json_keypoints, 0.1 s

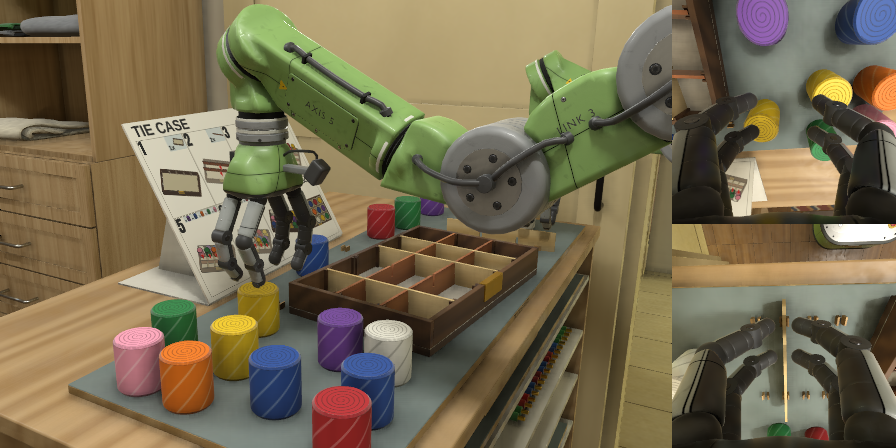R 389 -408 71, 0 0 -100, 0 100 0, 15, tips 19 -16 146, 18 16 147, -18 15 147, -18 -15 146. L 578 170 125, 0 0 -100, 11 99 0, 52, tips 18 34 147, 18 -34 147, -18 -34 147, -18 34 147. Base. Camera 129 771 386, 49 -83 -27, -86 -51 0
{"right": {"points": [389.2, -408.7, 191.1, 389.2, -426.1, 71.0, 389.2, -390.9, 71.1], "thumb": [18.5, -15.7, 146.4], "index": [18.4, 15.5, 146.6], "middle": [-18.4, 15.3, 146.6], "ring": [-18.4, -15.3, 146.4]}, "left": {"points": [578.1, 170.8, 245.0, 581.7, 206.2, 124.9, 574.0, 134.7, 125.1], "thumb": [18.5, 34.1, 146.5], "index": [18.4, -33.8, 146.5], "middle": [-18.4, -34.1, 146.7], "ring": [-18.4, 33.8, 146.8]}, "base": [0.0, 0.0, 0.000]}

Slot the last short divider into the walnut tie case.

{"right": {"points": [391.1, -408.2, 179.2, 390.8, -425.5, 59.2, 391.1, -390.4, 59.2], "thumb": [18.5, -15.8, 146.4], "index": [18.4, 15.5, 146.4], "middle": [-18.4, 15.0, 146.5], "ring": [-18.4, -15.4, 146.3]}, "left": {"points": [578.3, 171.0, 245.4, 581.8, 206.1, 125.2, 574.0, 134.7, 125.6], "thumb": [18.5, 33.3, 147.1], "index": [18.4, -34.1, 146.6], "middle": [-18.4, -33.7, 147.2], "ring": [-18.4, 34.1, 146.8]}, "base": [0.2, 0.0, 0.000]}
